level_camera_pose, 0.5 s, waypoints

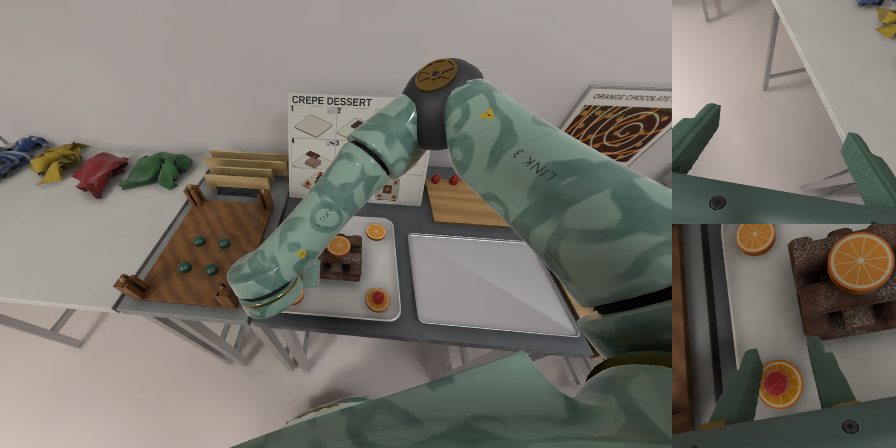R -80 450 258, 3 83 56, 100 0 -6, 39. L -668 177 -62, -63 65 43, 57 1 82, 102. Base. Head -15 50. Camera 549, 0 77 64, 100 0 0
R480612314503583556600500494039 L333544234437565543557501582102 B500500500 E500500

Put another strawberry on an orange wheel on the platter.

R518605344494584555599500511041
